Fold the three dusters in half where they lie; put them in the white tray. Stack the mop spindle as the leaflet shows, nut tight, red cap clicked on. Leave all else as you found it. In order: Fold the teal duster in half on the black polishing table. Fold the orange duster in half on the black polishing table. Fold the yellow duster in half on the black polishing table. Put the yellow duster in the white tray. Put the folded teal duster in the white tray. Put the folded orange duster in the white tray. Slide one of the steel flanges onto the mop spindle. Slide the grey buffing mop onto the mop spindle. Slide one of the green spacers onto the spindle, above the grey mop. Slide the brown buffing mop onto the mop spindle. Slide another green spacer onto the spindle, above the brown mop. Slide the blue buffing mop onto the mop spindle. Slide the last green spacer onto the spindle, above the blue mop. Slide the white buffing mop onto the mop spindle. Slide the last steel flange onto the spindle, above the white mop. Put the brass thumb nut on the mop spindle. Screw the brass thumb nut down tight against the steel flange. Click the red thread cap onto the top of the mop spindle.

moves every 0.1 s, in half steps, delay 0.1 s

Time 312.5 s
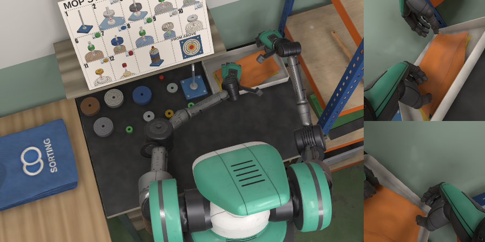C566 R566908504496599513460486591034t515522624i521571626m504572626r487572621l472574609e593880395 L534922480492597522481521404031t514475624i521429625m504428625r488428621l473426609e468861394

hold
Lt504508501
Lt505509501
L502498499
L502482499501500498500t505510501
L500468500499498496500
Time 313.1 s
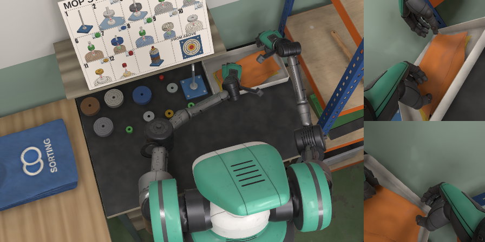C566 R566908504496599513460486591034t515522624i521571626m504572626r487572621l472574609e593880395 L535922480492597522481520404035t516479625i521429625m504428625r488428621l473426609e467861394

L497462503497498495500
L492462508495500497500t498496499
L490464514493502496500t497494499
L487468519490500497500t497494499
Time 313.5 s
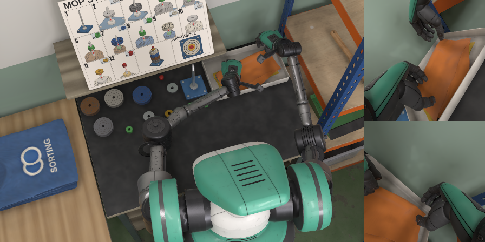C566 R566908504496599513460486591034t515522624i521571626m504572626r487572621l472574609e593880395 L534914481495598519482518403039t518482625i521429625m504428625r488428621l473426609e465858395

L481474524488500497500
L479482525486500496500t499498500
L479488525486500496500
L484494521490500497500
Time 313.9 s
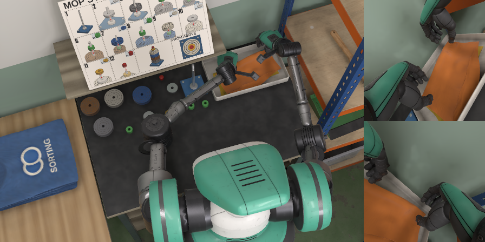C566 R566908504496599513460486591034t515522624i521571626m504572626r487572621l472574609e593880395 L530909486497599510483510402034t515478624i521429625m504428625r488428621l473426609e468855396

L491496510
L498498501498500499500
hold
hold
